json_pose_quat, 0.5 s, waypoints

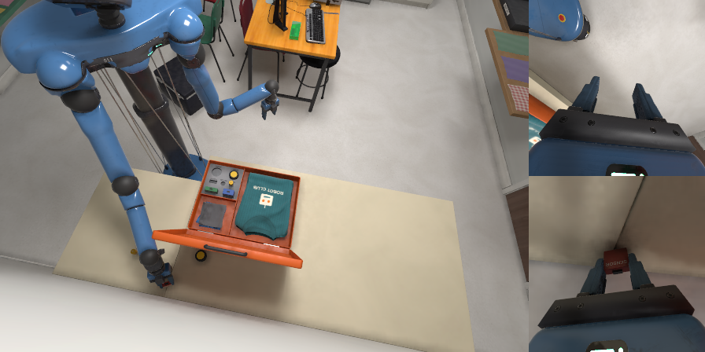R 685 -362 35, 40 -13 -91, 30 95 0, 41. L 192 562 151, 0 0 -100, 0 100 0, 60. Base. Camera 961 -76 1377, -33 28 -90, 56 82 5
{"right": {"position": [0.685, -0.362, 0.035], "rotation": [0.214, 0.147, 0.965, -0.033], "gripper": 0.041}, "left": {"position": [0.192, 0.562, 0.151], "rotation": [0.001, -0.001, -1.000, -0.001], "gripper": 0.060}, "base": [0.000, 0.000, 0.000]}

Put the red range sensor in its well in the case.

{"right": {"position": [0.681, -0.361, 0.050], "rotation": [0.214, 0.143, 0.966, -0.032], "gripper": 0.031}, "left": {"rotation": [0.001, -0.001, -1.000, -0.002]}}
